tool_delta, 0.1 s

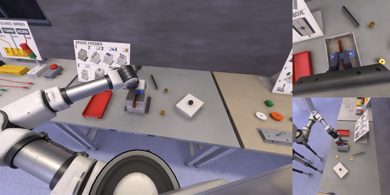R -54 442 451, 8 84 54, 99 0 -15, 13. Base. Camera 582, 0 75 66, 100 0 0

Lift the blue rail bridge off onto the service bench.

R503500496500500500494 B500500500
